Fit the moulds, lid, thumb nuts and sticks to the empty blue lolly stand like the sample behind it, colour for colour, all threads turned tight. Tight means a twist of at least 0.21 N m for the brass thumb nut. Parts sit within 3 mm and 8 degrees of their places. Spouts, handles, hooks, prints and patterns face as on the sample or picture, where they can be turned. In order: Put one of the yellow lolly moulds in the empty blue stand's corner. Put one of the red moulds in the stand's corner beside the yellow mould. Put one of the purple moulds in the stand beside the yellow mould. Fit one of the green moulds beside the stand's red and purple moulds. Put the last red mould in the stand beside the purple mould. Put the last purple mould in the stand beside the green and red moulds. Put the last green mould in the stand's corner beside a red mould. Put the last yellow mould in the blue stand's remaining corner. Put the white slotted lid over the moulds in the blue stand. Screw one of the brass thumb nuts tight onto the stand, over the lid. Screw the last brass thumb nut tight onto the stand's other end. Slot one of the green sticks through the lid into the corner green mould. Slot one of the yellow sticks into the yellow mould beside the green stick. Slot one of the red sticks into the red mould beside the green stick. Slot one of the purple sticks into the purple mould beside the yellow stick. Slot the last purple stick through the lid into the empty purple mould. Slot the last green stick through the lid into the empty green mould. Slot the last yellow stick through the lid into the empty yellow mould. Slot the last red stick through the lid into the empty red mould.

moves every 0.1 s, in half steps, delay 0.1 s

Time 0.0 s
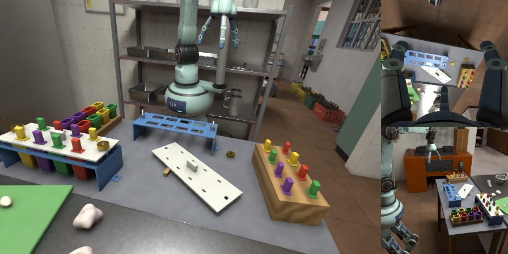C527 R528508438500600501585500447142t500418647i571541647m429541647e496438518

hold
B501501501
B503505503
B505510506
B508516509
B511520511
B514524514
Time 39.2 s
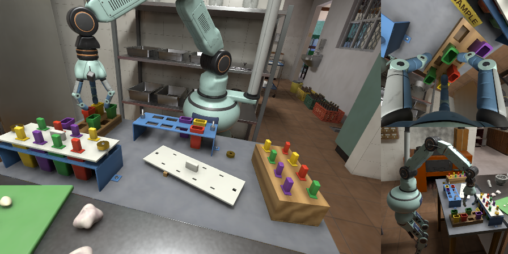C527 R420563400501600501400501509058t500463647i532518647m468519647e484463445

R487532499
R498516500
hold
R502500500
hold
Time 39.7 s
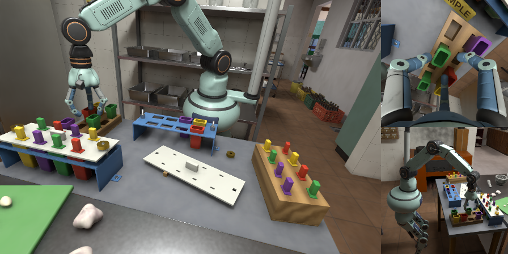C527 R416569400500600500401500517058t500463647i532518647m468519647e480467443

hold
R500510500
R500520500t500505500i495498500m505497500
R500526500
R500524500t500505500i495497500m505497500
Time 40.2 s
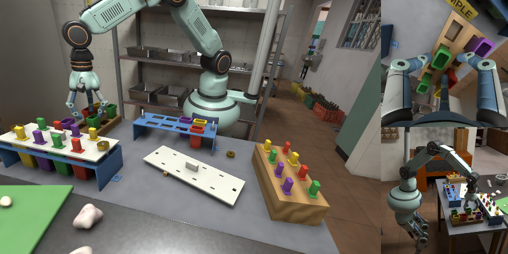C527 R416572400501600500401501516053t500466647i530517647m470517647e479468443

R500516500t500505500i495497500m505497500
Rt500505500i495497500m505497500
Rt500505500i495497500m506497500
Rt500502499i499499499m503498499
Rt500506497i494495497m508495496
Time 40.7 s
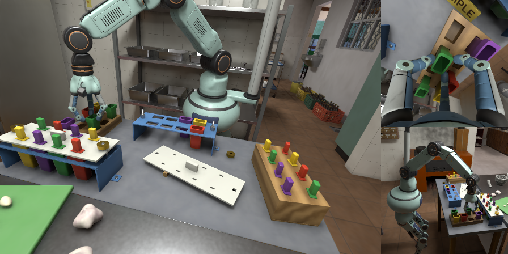C527 R416575400500600500401500516040t500471647i524514647m477515648e479470442

Rt500512495i488492494m512491493
Rt500515495i485490493m514490493
Ri488490494m510490495
R498496500t500515494i493491496m507490496
R498482500t500514495i496491497m504490497
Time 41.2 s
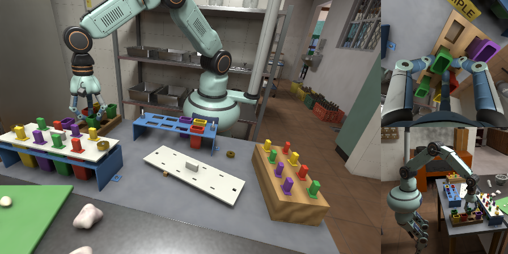C527 R416575400501600500401501516030t500471646i516512644m484512644e479470442

R500462500i497490497
R508438498500496502500
R518422498500490502500i498489497m504489497
R546434496502476500500
R572460493502462498500i491493496m509492495
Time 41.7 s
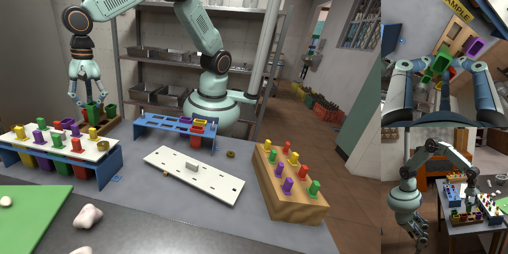C527 R418560399499600500401499511030t500471647i516512644m484512644e483464445

R592476488502454500500
R596484490502450500500
R598486489502448498500
R596486490502450498500
R598486489502450498500
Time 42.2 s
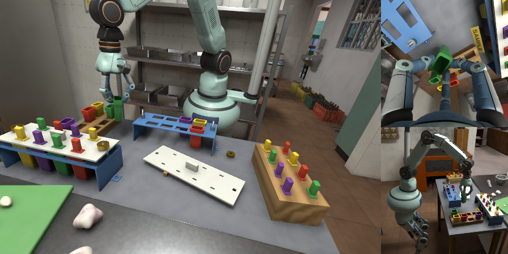C527 R446554396500600501407500462027t500471647i513512643m487512643e501451449

R600486489502448498500
R598486489502448498500
R596486488502450498500
R596486488502450498500i496492496
R598486489502448498500
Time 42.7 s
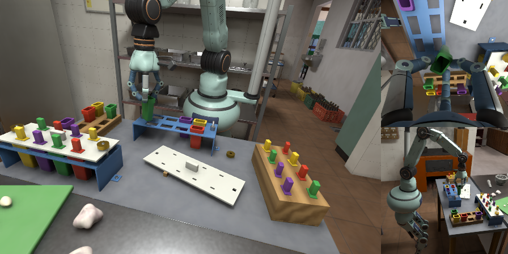C527 R472551393500600502436502423027t500471647i513512643m487512643e515444454

R596488490501448496500
R594488490501450496500
R584496490502456498500
R570508491502464498500
R542522495502478498500
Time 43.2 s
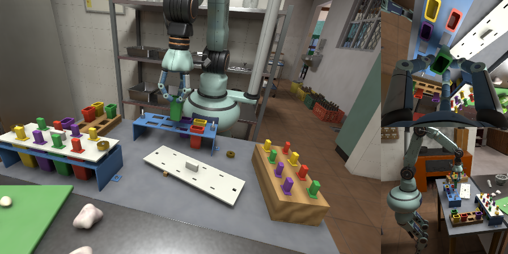C527 R494549390500600503471503404027t500471647i513512643m487512643e522441457

R518532498
R504522499500498498500
hold
hold
hold
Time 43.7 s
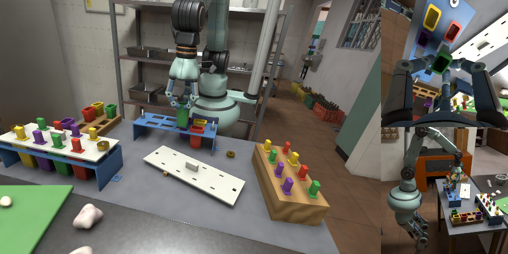C527 R498553390501600504478504402027t500471647i513512643m487512643e522442455

R498510500504502499500
R496520501508502498500
R498524500
R500524500502500502500
R500516500
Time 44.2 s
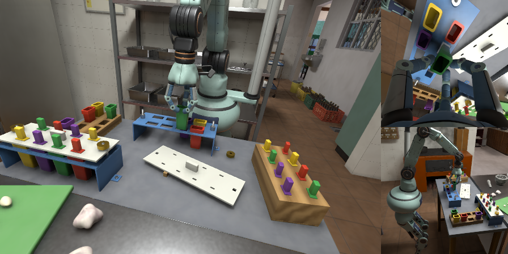C527 R498557390501600507478507403027t500471647i513512643m487512643e521444452

hold
hold
hold
R500512500
R500530500
R500548500
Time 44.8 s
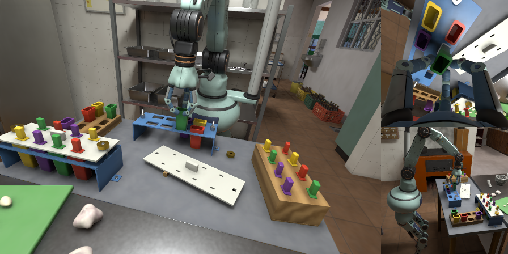C527 R498560390501600507478507403027t500471647i513512643m487512643e521444450

R500558500
R500550500
R500538500t500511496i496494497m504494497
R500522500t500504499i499498499m502498499
R500510500t500499500i501501500m499501500
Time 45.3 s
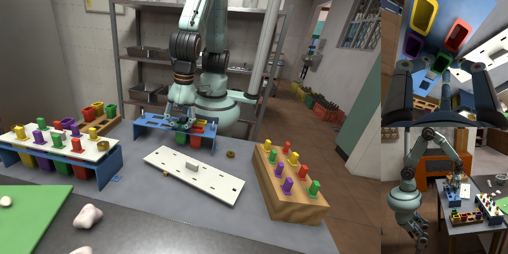C527 R498573390501600508478508403027t500471647i513512643m487512643e518449443

Rt500497500i503502500m497501500
Rt500495500i505502501m495502501
Rt500493499i514505502m486505502
Rt500496500i513504503m487504503
Rt500501500m489503502
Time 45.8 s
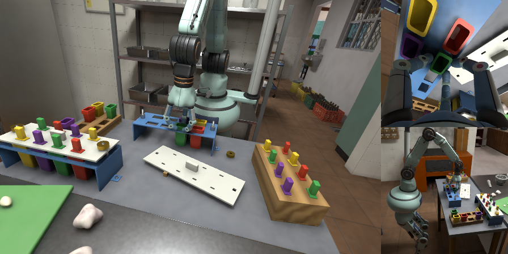C527 R498573390501600508478508403043t500464647i521516644m479516645e518449443

R500494500i507501502m492501502
R500480500i507501502m494501501
R495462503500504500500i504500501m497500501
R481446506500510500500i501500500m499500500
R461448510500518500500t500497500i502501500m498501500
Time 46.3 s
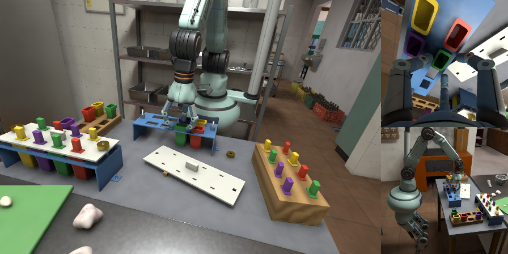C527 R497569390501600507476507403054t500466647i531517647m469517647e519447445

R440470517500526502500m499501500
R425490520498534502500i501501500
R423498521498536502500
R421500521499536504500
R421500521499534504500
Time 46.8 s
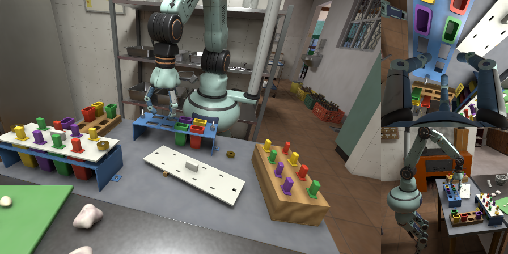C527 R482562395502600506453506412057t500463647i532518647m468518647e515446450

R423500521498534502500
R421500521498536502500
R421500521499536504500
R423500521499536504500
R423500521498536502500
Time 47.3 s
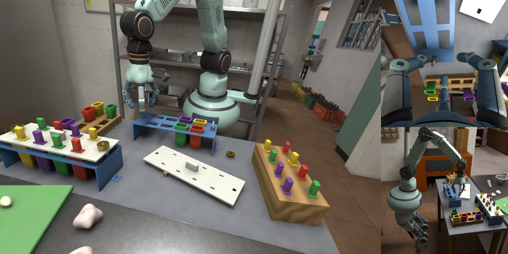C527 R458562401501600504424503435057t500463647i532518647m468518647e505449450

R421500523498536502500
R423502523498534502500
R423500521498534502500
R423500521498536502500
R421500521498536502500
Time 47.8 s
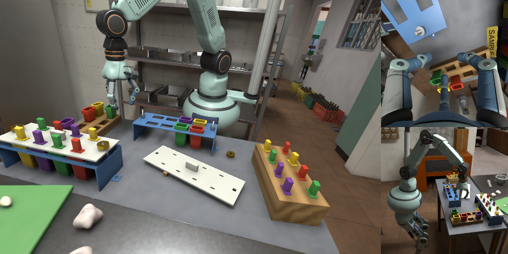C527 R437562407501600503407502464057t500463647i532518647m468518647e494453450

R421500521498536502500
R423500521498536502500
R421500521498536502500
R421500523498536500500
R427506520498534500500
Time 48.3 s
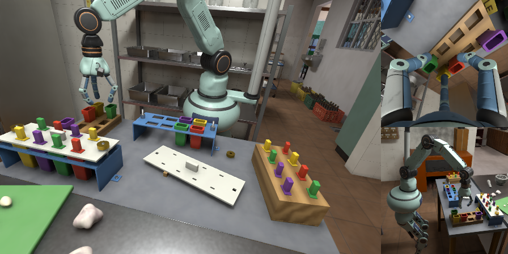C527 R418562412500600501400501494057t500463647i532518647m468518647e485459451

R436520518498530502500
R455530512500520502500
R475534505500510502500
R492528502
R500516500
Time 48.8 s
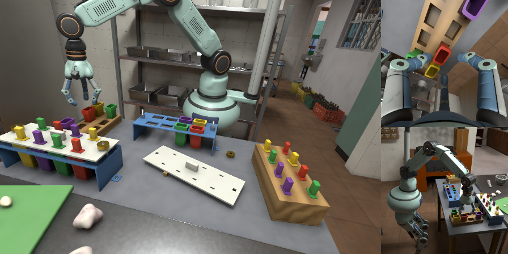C527 R403568416500600501401500516057t500463647i532518647m468518647e474468450

hold
R500500500500500500500
hold
R500504500
R502514500
R500522500t500505500i496498500m505498500
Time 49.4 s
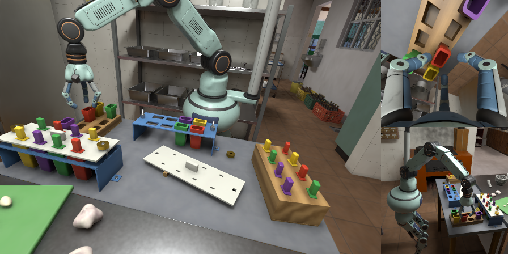C527 R403570417500600501401500516057t500463647i532518647m468518647e473469450

R500524500
R500520500t500505500i496498500m505497500
R500510500t500505500i496498500m504497500
Rt500505500i496498500m504497500
R500500500t500505500i496498500m504497500
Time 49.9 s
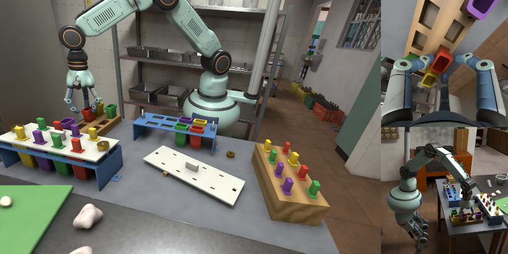C527 R403575417500600501401500516045t500470647i527516647m474515647e472470450

Rt500501500i496497500m501500500
Rt500505498i495497498m505497498
Rt500510496i490493496m511493495
Rt500515494i485490492m517490492
Ri487490494m514490494
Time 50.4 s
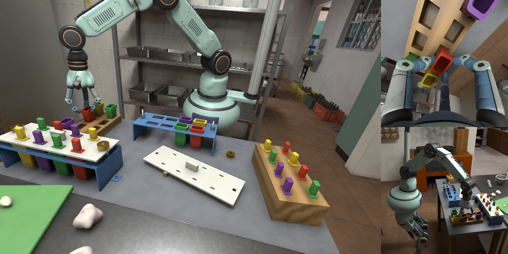C527 R403575417500600501401500516036t500472646i521514645m480514645e472470450

R500492500t500515494m509490495
R500478500t500515495i495491497m504490497
R498454500i496490497
R498428500
R502412500i496489497m503489497
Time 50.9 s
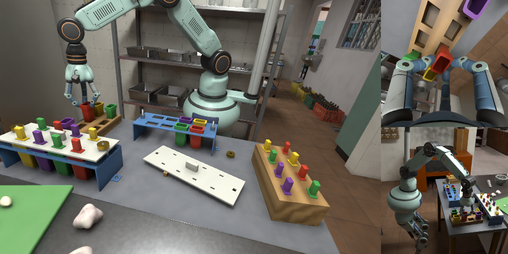C527 R403568417500600500401500516030t500472647i516513644m485513644e474468450

R504404499
R516414499500492500500
R540432497500480500500t500516494i498489497m502489497
R564454494502468500500
R582480491502458500500
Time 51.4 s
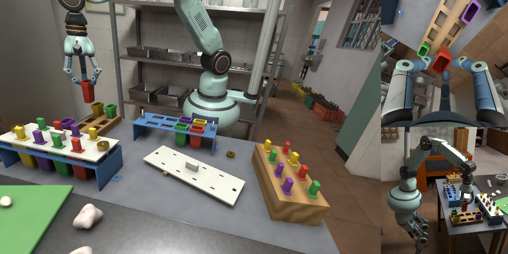C527 R409546416499600500400499506030t500471647i516512644m484512644e482459454

R590496491502454498500
R594500490502452498500i499489497m501489497
R594500490502452498500
R592500492502452498500t500517493i500489497m500489498
R592500492502452498500
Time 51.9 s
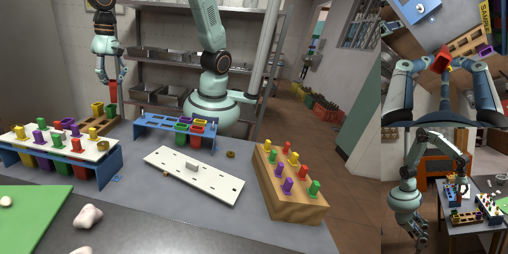C527 R436545413500600501409500459030t500470647i517511644m484511644e502447457

R592500490502452498500
R594500490502452498500
R592500490502452498500
R592500490502452498500
R592500490502452498500
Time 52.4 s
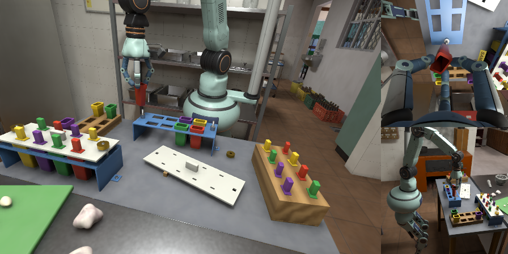C527 R459545411500600503433502426030t500470647i517511644m484511644e514441462

R592500490501452496500
R592500490501452496500
R584508492502458498500
R572526493500464498500
R548538496499476496500
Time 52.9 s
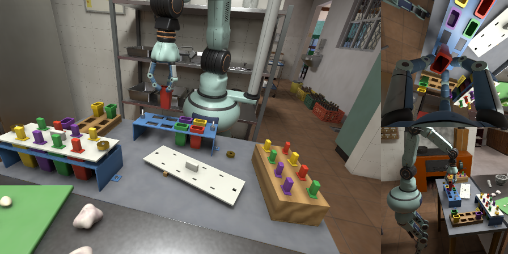C527 R485547408500600503473503404030t500470647i517511644m484511644e524438468

R524542497500488498500i500490498m499489498
R506532499
R500514500
R500504502500500498500
hold
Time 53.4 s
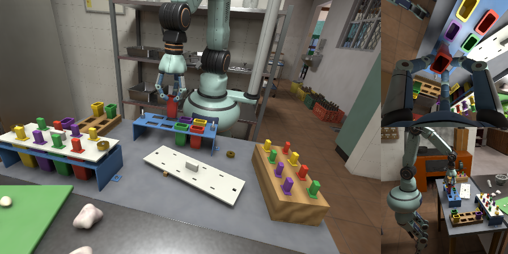C527 R488554407500600503478503402030t500470647i517511644m484511644e523439465

hold
R500510498502498502500
R500522498503498503500
R500534500
R500544500
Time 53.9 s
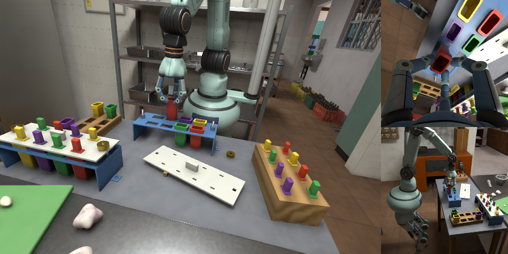C527 R488557407499600504479504402030t500470647i517511644m484511644e523439464

R500556500
R500560500
R500552500
R500538500t500514495i500492499m501496499
R500522500t500505499i500497500m500497500
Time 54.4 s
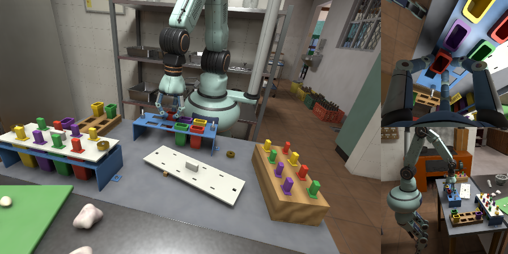C527 R488572407499600504479504402030t500470647i517511644m484511644e517443454

R500510500t500499500i501500500m499500500
Rt500497500i503501500m496501500
Rt500495499i505502500m495502500
Rt500494499i511505501m487505501
Rt500496500i510504502m489504502
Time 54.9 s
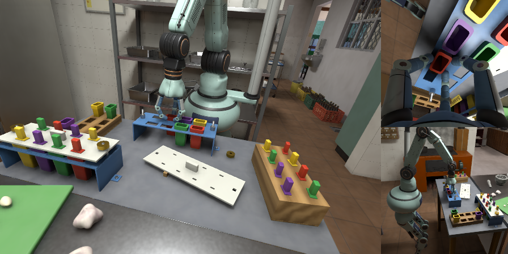C527 R488573407499600504479504402042t500464647i522514645m479514645e517444453

Rt500501500
R500494500
R500478500
R494460499500502500500
R476446495498510500500i501501500m499501500
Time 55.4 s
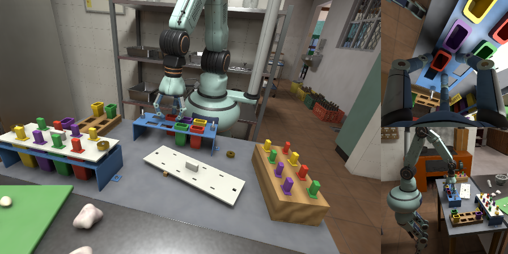C527 R487568407499600504479504402052t500465647i529517646m471517646e518442456

R457448491498520500500t500498500i503502500m497502500
R437468485500530502500
R424490482500536502500
R420500480498538500500
R418500481498538500500
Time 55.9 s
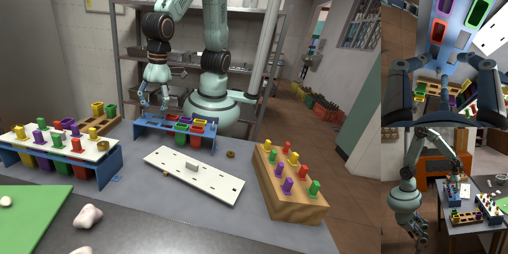C527 R471561404500600503452503412057t500463647i532518646m468518646e513444455

R421500484498536502500
R420502482498538502500
R420502482498538502500
R418500481498538502500
R422500482498536502500
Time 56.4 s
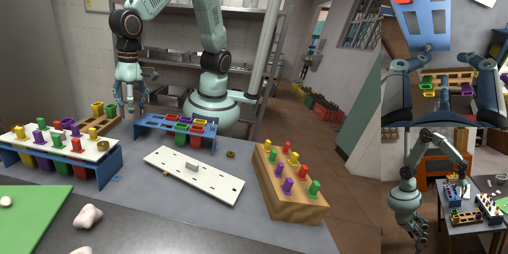C527 R449561399500600503425502434057t500463647i532518646m468519646e501451448

R420500482498538502500
R420500482498538500500
R420500482498538500500
R420500482498538502500
R420500480498538502500
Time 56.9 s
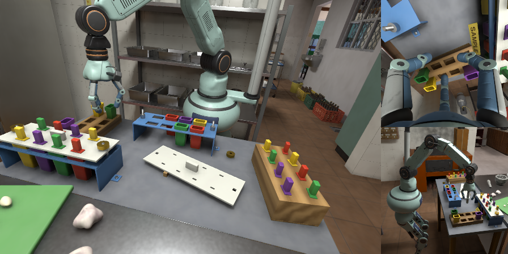C527 R429561395500600502408501461057t500463647i532518646m468519646e491459444

R420500480498536500500
R422502482498536500500
R420502482498538500500
R425506483498536502500
R431516484498532502500
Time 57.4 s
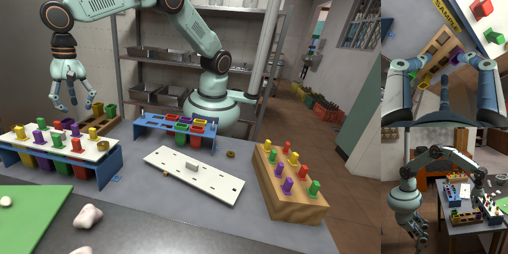C527 R406562390501600501400501499057t500463647i532518646m468519646e474478439

R446528487498524500500
R470536494498514500500
R489534498
R500518498
hold
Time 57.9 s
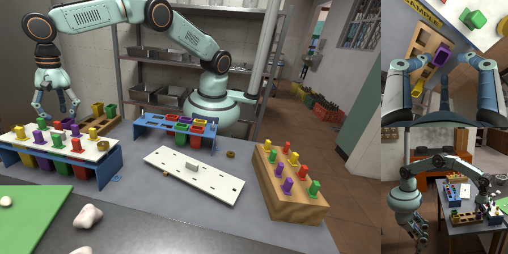C527 R398569388501600500401501511057t500463647i532518646m468519646e468488437

R500500500
hold
hold
R500510500
R500520500t500505500i496498500m504498500
R498526500502498500500
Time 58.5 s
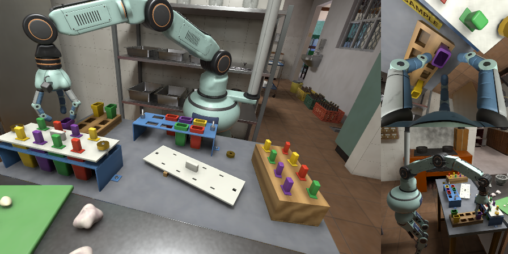C527 R398571388500600500401500511057t500463647i532518646m468519646e468489437

R498524500t500505500i496498500m504498500
R500516500t500505500i496498500m504498500
Rt500505500i496498500m504498500
Rt500505500i496498500m504498500
Rt500500499i501500500m503497500
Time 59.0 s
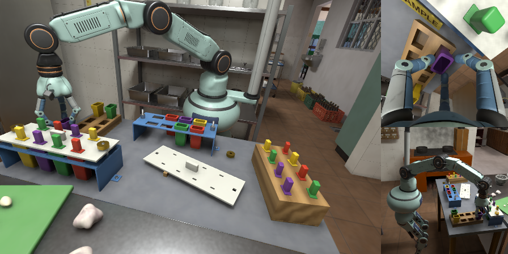C527 R398575388500600501400500510044t500471647i527516646m474516646e467491436

Rt500499499m503497500
Rt500504499i498498499m501499499
Rt500510497i490494497m507496497
Rt500515495i484491494m512493494
R500498500t500515495i484489494m514491494
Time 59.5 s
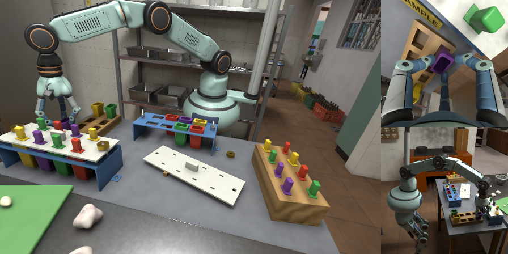C527 R398575388500600501400500510040t500472646i525516646m477514646e467490436

R500484500i487488494m510492495
R500466500t500515495i495490497m507490497
R504442501500498500500t500510496i502493499m500493499
R513426501500494500500i503492499m499493499
R537434502500482500500t500512496m499492499
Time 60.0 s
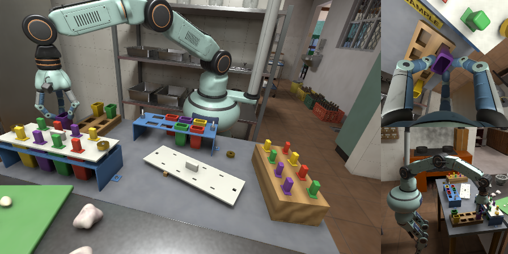C527 R399565388500600500400500509032t500472647i518514644m483513644e469485437

R564456505502470500500t500514495m498492499
R583472505502462500500
R591482505502456500500i500491499m499490499
R592488507502456500500t500516494i499490498m501489498
R593488504502456498500i497489497m502488497
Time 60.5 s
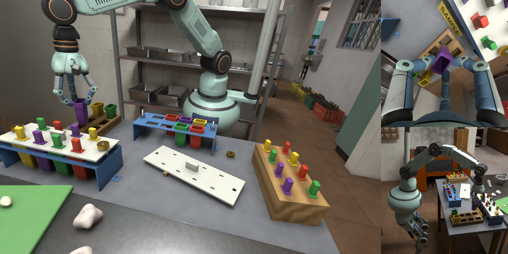C527 R418556389500600501403500477032t500472647i518513644m483513644e485465441

R591488505502456498500i498489497
R592488507502456498500i499489498m501488497
R592486507502456498500
R593486506502454498500
R591488505502456498500
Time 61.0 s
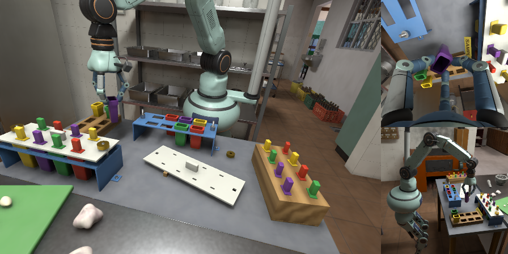C527 R443553391500600502421501439031t500471647i518512644m483512644e501452446

R591488505502456498500i500489498m500488498
R593486506502456498500
R593486506502456498500t500515495i502491499m498491499
R592488507501456496500t500516494i501490498m500489497
R589490505501456496500t500517494i500489498
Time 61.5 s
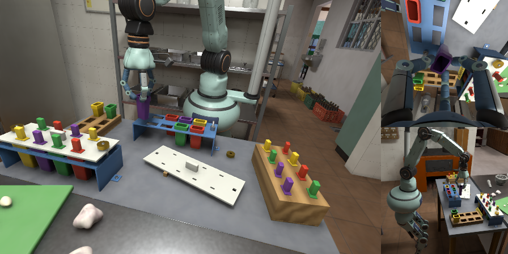C527 R466549392500600503449502414032t500471647i518512645m483512645e512446452

R579500504502462498500t500517493
R562512503502472498500
R535524503502484498500t500513495i503494499m496493499
R515528501500492498500m496493500
R502520500
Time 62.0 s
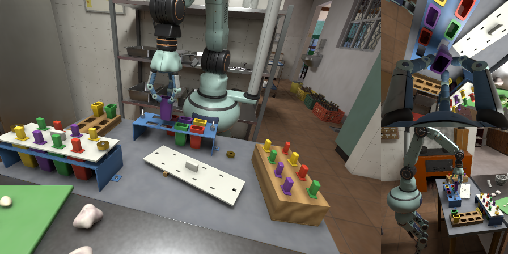C527 R484551393500600503477503403032t500471647i519512645m483511644e519442456

R500506500t500514495
hold
R500500500
R498502500
R498512500
